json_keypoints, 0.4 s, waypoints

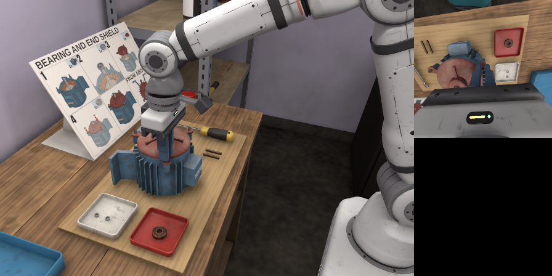R 547 150 161, -1 0 -100, -13 99 0, 9. Camera 227 622 602, 35 -74 -57, -89 -46 5
{"arm": {"points": [548.5, 150.8, 280.8, 549.3, 136.0, 160.8, 545.5, 164.9, 160.8]}}

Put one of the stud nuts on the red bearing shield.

{"arm": {"points": [548.6, 150.7, 277.9, 548.9, 140.5, 157.9, 546.3, 160.3, 157.9]}}
